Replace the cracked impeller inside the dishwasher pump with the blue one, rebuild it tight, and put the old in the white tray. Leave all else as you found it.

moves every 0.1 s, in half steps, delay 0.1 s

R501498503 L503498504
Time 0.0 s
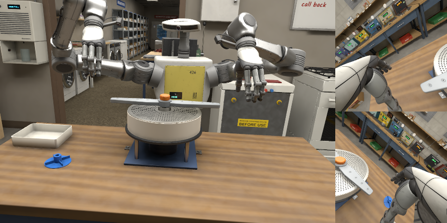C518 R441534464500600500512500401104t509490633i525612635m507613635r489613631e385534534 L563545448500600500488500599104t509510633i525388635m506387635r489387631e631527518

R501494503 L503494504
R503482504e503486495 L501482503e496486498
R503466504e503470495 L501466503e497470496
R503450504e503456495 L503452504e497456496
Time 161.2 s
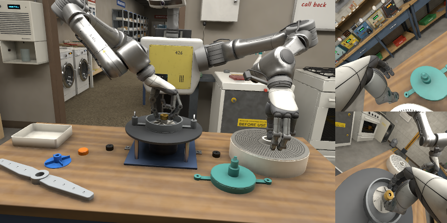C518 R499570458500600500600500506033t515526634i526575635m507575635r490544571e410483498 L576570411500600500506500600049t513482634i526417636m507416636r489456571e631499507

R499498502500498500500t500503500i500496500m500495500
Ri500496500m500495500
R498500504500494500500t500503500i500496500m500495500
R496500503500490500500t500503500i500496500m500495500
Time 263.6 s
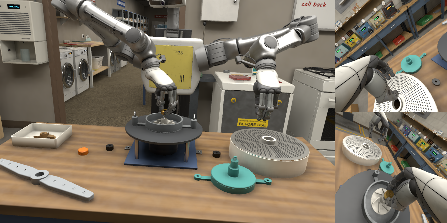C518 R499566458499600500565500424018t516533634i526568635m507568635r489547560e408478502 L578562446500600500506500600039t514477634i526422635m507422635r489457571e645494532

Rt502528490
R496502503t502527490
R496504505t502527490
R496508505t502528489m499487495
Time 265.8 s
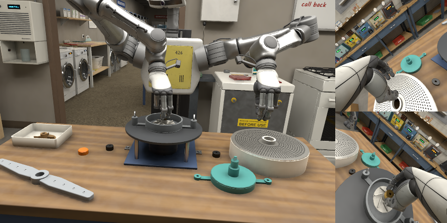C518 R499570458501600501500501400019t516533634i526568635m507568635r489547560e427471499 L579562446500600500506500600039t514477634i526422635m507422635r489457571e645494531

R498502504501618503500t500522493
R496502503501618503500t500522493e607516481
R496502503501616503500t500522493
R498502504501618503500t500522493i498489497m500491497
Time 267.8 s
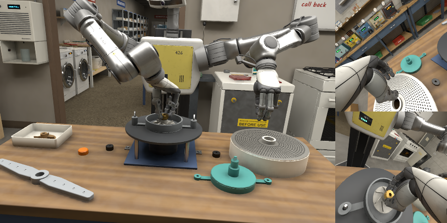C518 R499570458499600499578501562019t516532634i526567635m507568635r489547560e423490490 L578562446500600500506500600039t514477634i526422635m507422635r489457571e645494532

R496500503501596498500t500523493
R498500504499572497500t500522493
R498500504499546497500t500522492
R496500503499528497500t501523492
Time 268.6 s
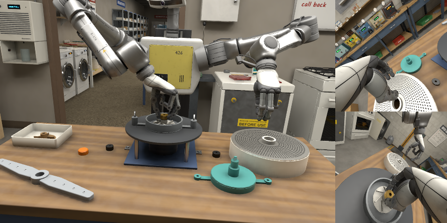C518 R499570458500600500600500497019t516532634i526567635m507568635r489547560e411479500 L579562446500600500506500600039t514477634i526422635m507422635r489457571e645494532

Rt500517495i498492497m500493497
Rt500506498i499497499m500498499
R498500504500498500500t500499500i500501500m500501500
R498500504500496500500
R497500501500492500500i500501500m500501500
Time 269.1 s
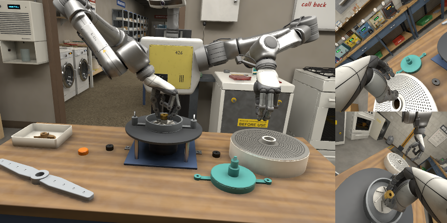C518 R499570459500600500600500498022t515530634i526568635m507569635r489547560e411480500 L578562446500600500506500600039t514477634i526422635m507422635r489457571e645494532

R497500501500482500500t500499500i500501500m500501500
R498500504500468500500t500498500i500503500m500503500
R499498502498438499500t499494500i500508500m500507500r500499503
R499498502498410499500t499492500i500509500m500510500r500497506e547548458
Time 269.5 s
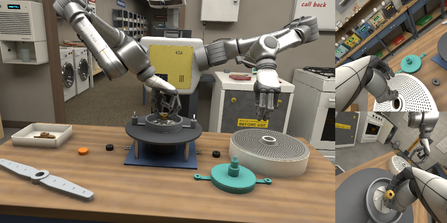C518 R499570459500600499597500523028t515528634i526572635m507573635r489547561e412484497 L578562446500600500506500600039t514477634i526422635m507422635r489457571e645494532

R499498502500394500500t499494500m500506500r500497507
R501498503500390500500i499503500r500498507
R501500503500390500500r500499505
R499498502500392500500e604528468
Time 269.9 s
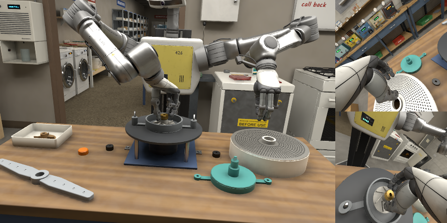C518 R499571458501600499555500584040t514522634i526579635m507579635r489543569e427493488 L579562446500600500506500600039t514477634i526422635m507422635r489457571e645494532

R498498504501392503500r500500502
R500498504499390502500t500501500
R500500504499390502500
R498498504498392504500
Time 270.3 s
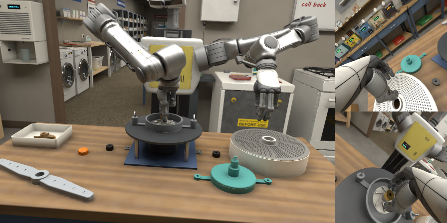C518 R499571459502600500490500600040t514523634i525579635m507579635r489543571e441495485 L579562446500600500506500600039t514477634i526422635m507422635r489457571e645494532

R498496504498392504500e573480509
R501498503497392501500
R501498503497390501500
R498498504497390501500
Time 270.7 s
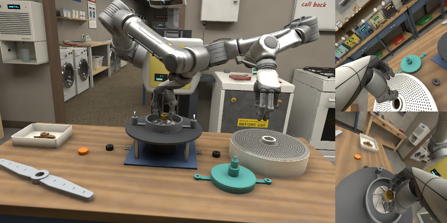C518 R499571459501600501424501565040t514523634i525579635m507579635r489543571e454491487 L579562446500600500506500600039t514477634i526422635m507422635r489457571e645494532

R496496503499390502500e516454521
R497496501499390502500
R499496502497392501500
R498498504498392499500
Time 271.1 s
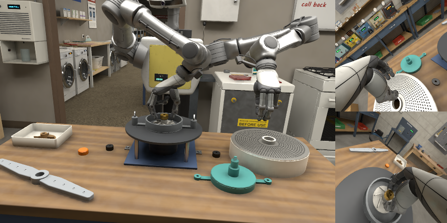C518 R499571458500600501401500483040t514523634i525579635m507579635r489543571e455480492 L579562446500600500506500600039t514477634i526422635m507422635r489457571e645494531

R498498504498392499500e457460519
R496498503498392499500
R498496504498392499500
R499496502500394500500e420484514
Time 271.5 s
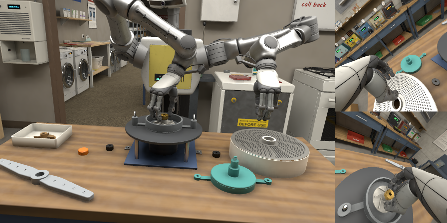C518 R499571458499600500442500419040t514523634i525579635m507579635r489543571e443473496 L578562446500600500506500600039t514477634i526422635m507422635r489457571e645494531

R499498502501394498500
R496498503499392497500e397506515
R496498503499392497500
R496498503499396497500
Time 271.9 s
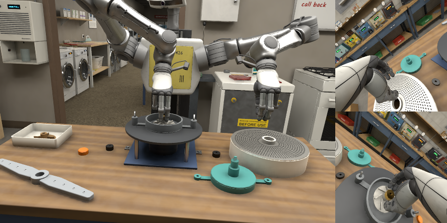C518 R499571459498600500515500401040t514523634i525579635m507579635r489543571e424473499 L578562446500600500506500600039t514477634i526422635m507422635r489457571e645494531

R497498501501412498500
R496498500502434496500e439532506
R498498499502456496500
R498498499500474496500
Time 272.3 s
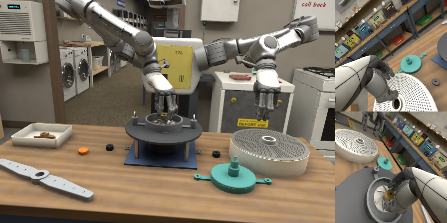C518 R499570459498600500561501421040t514523634i525579635m507579635r489543571e411478501 L578562446500600500506500600039t514477634i526422635m507422635r489457571e645494532

R497498501501488498500
R496498503501496498500
hold
R499500502
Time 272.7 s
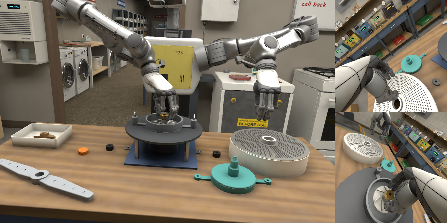C518 R499570459499600500566500425040t514523634i525579635m507579635r489543571e409480501 L578562446500600500506500600039t514477634i526422635m507422635r489457571e645494532

Rt500502500i500498500m500498500
R499498502500502500500t501506500i500495500m500495500
R499498502
R499498502500502500500t501505500i500495500m500495500
Rt501505500i500495500m500495500
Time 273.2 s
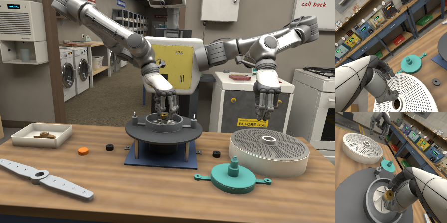C518 R499570458499600500565500424031t515528634i525575635m507575635r489543571e409480501 L578562446500600500506500600039t514477634i526422635m507422635r489457571e645494532

R499498502500502500500i500495500m500495500
R499498502500504500500t500499500i500495500m500495500
R499498502500506500500i500495500m500495500
R499498502498510499500i500495500m500500499
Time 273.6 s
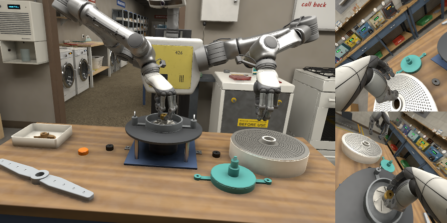C518 R499570458499600500563500423024t515529635i525569636m507569636r489543571e410479501 L578562446500600500506500600039t514477634i526422635m507422635r489457571e645494532

R498498504498522499500t501507499i500498499m500498499
R497498505500540500500t502516496i499495498m500495498r500500497
R498500504502572501500t502518495i499494497m500493497
R499500502502598501500t501516495i498492497m499492497r500500497e597466487
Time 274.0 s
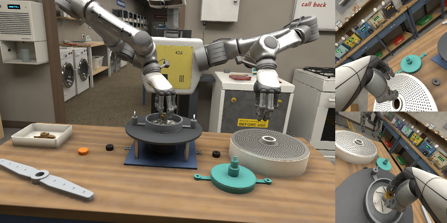C518 R499570458500600500546500411020t515532634i526568635m507569635r489543570e417475500 L578562446500600500506500600039t514477634i526422635m507422635r489457571e645494532

R499498502499614502500t501517495i498491497m499491496r500500497
R499498502498618504500t501519494i498490497m499491496r500500497
R499498502498618504500t501520494r500500497
R499498502501618503500t501521494m500491497r500501497e607514481
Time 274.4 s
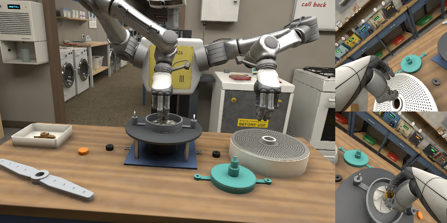C518 R499570458500600500468500405019t516532634i525567635m506568634r489543566e439471497 L579562446500600500506500600039t514477634i526422635m507422635r489457571e645494531

R498498504501616503500t501521494r500501497
R498498504501616503500t501521494r500501497
R498500504502616501500t501520493r500501497
R498500504500616500500t501520494
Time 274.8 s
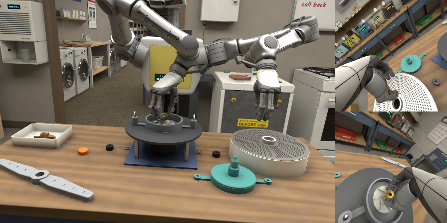C518 R499570458500600500409500459019t516532634i526568635m506568635r489545562e454478493 L579562446500600500506500600039t514477634i526422635m507422635r489457571e645494531

R498500504500616500500t501520494i498489497m500490496r500501499e536554477
R498498504502616501500t501520494r500502499
R498498504502614501500t501520494
R499500502500614500500t501520493
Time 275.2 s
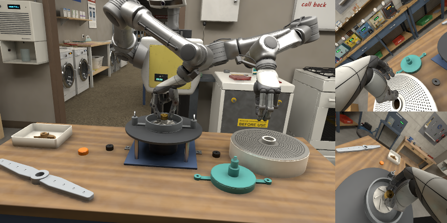C518 R499570458500600500409500540019t516532634i526568636m507568635r489546560e457488488 L578562446500600500506500600039t514477634i526422635m507422635r489457571e645494531

R498498504500614500500t501520493i498489496
R498498504501616498500t500520493e452534484
R499498502501616498500t500520494
R499498502498614499500t500520494
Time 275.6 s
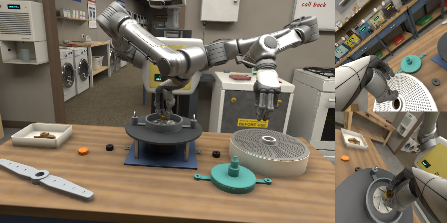C518 R499571458500600500468500595019t516532634i526567635m507568635r489547560e448494485 L578562446500600500506500600039t514477634i526422635m507422635r489457571e645494532

R499498502498614499500t500520494
R499498502501616498500t500520494e404492514
R499498502501618498500t500520494
R499498502501616498500t500520494
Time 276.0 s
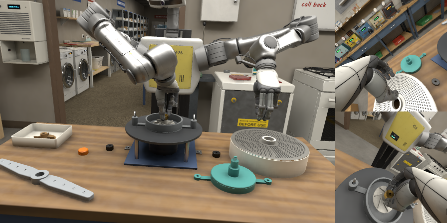C518 R499571458499600500547500588019t516532634i526567635m507568635r489547560e428492488 L578562446500600500506500600039t514477634i526422635m507422635r489457571e645494532

R499498502499616497500t500520494i498490497
R499496502499612497500t500520493
R499496502499592497500t500521493
R500498500499570497500t500521493
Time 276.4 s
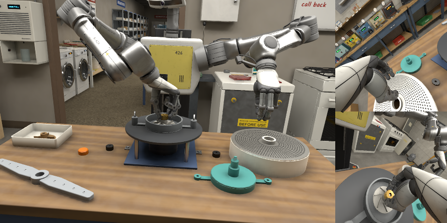C518 R499571458499600500596500527019t515532634i526567635m507567635r489547560e413484497 L578562446500600500506500600039t514477634i526422635m507422635r489457571e645494532

R500498500498544499500t500521494
R500498500498526499500t500521493
R500498500500512500500t500517495i499492498m499492497
Rt499516495i499493498m500494497
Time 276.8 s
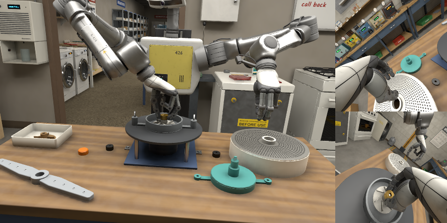C518 R499571458500600500600500498019t515531634i526567635m507567635r489547560e411480499 L578562446500600500506500600039t514477634i526422635m507422635r489457571e645494532

Rt499518495m500493497
R497498501498500499500t500520494i498491497m500492496
Rt500521493m499491496
Rt500521493
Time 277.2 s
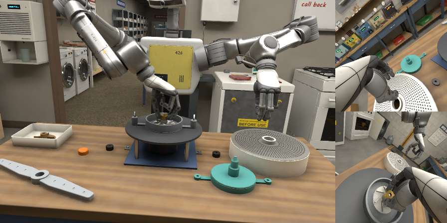C518 R499571458500600500600500496019t515532634i526567635m507567635r489547560e411480500 L578562446500600500506500600039t514477634i526422635m507422635r489457571e645494532

Rt499513496i499494498m500494497
R500498500500498500500t500504499i500498499m500498499
R500498500500496500500t500499500i500501500m501500500
R499498502500496500500m500501500
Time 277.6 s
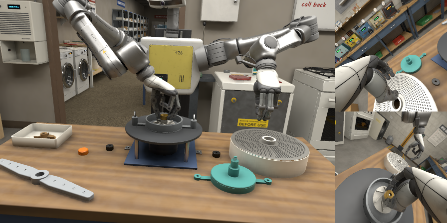C518 R499571458500600500600500497021t515531634i526567635m507568635r489547560e411480499 L578562446500600500506500600039t514477634i526422635m507422635r489457571e645494532

R497498501498492499500t500500499i500501500m500501500
R497498501498482499500t500500499i500501500m500502500
R499498502500466500500t500498500i500503500m500503500e512518484
R499498502500438500500t499494500i499508500m500507500r500498503
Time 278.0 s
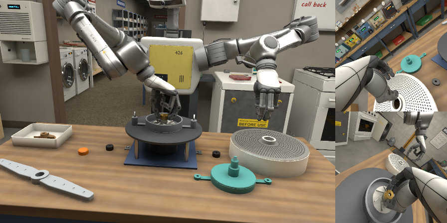C518 R499571458500600499600500507024t515529634i526570636m507570635r489547560e412482498 L578562446500600500506500600039t514477634i526422635m507422635r489457571e645494532

R498500504500410500500t499492500i499510499m500508500r500497507
R499500502500394500500t499495500i500507500r500497507
R499500502500392500500i500503500r500498507
R500498504499390502500
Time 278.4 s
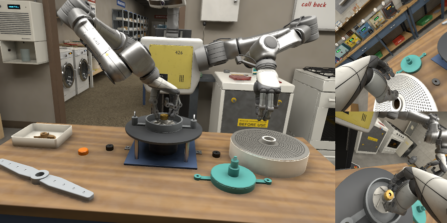C518 R499571458501600500576499565040t514522634i526579635m507578635r489544567e423492490 L578562446500600500506500600039t514477634i526422635m507422635r489457571e645494532

R500498504499390502500t500501500r500500503e605528471
R500498504499390502500m500501500
R498500504499392502500r500500501
R498500504499392502500r500500501
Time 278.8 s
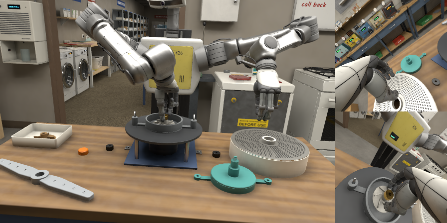C518 R499571458502600500519500598040t514523634i526579635m507578635r489543570e437495486 L579562446500600500506500600039t514477634i526422635m507422635r489457571e645494532

R498498504498392504500e589492501
R498498504498392504500
R498498504498390504500
R498498504499390502500
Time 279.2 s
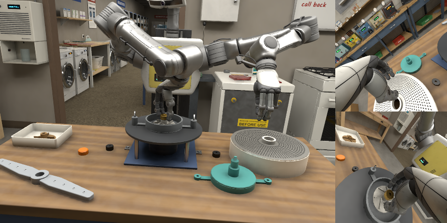C518 R499571458501600501438500579040t514523634i526579635m507579635r489543571e454492487 L579562446500600500506500600039t514477634i526422635m507422635r489457571e645494532

R499498502497390501500e531456519
R499498502497390501500
R498498504497390501500
R496498503497392501500
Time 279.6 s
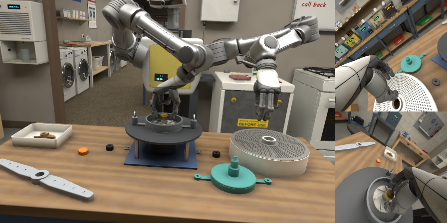C518 R499571458501600501401500512040t514523634i526579635m507579635r489543571e457482491 L578562446500600500506500600039t514477634i526422635m507422635r489457571e645494531

R496496503497392501500e472456522
R497496501500392500500
R499496502500392500500
R498498504498394499500e432472516
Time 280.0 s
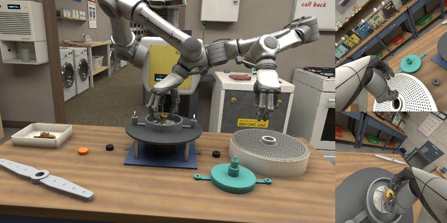C518 R499571458499600501421500439040t514523634i526579635m507579635r489543571e448474495 L579562446500600500506500600039t514477634i526422635m507422635r489457571e645494531

R496498503498394499500
R496498503499394497500
R496498503501392498500e394508513
R496498503501392498500
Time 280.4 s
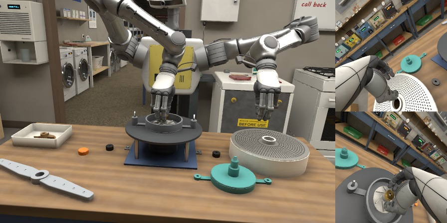C518 R499571458499600500485500401040t514523634i526579635m507579635r489543571e429472498 L579562446500600500506500600039t514477634i526422635m507422635r489457571e645494531

R496498503499396497500
R497498501500412496500e415534510
R497498501502432496500
R498498499501456498500
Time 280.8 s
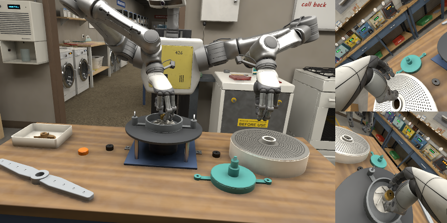C518 R499571459499600500546500411040t514523634i526579635m507579635r489543571e415476500 L578562446500600500506500600039t514477634i526422635m507422635r489457571e645494532

R498498499499474497500
hold
hold
R497500501501500498500
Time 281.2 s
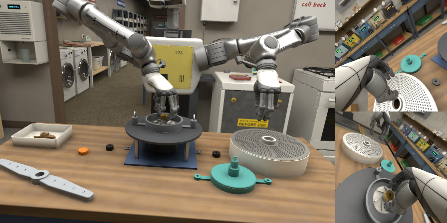C518 R499570458499600499566500424040t514523634i526579635m507579635r489543571e409480501 L579562446500600500506500600039t514477634i526422635m507422635r489457571e645494532

hold
hold
R498498504t500501500i500499500m500499500
R498498504500502500500t501504500i500495500m500496500
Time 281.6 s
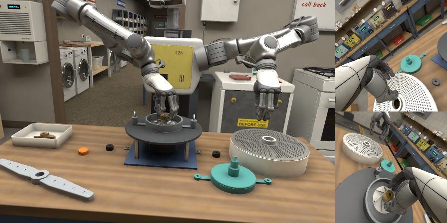C518 R499571458500600499566500425039t514523634i526579635m507579635r489543571e409480501 L578562446500600500506500600039t514477634i526422635m507422635r489457571e645494532

hold
R498498504500502500500t501504500i500495500m500496500
R498498504500502500500t500503500i500495500m500496500
R498498504500504500500t500503500i500495500m500496500
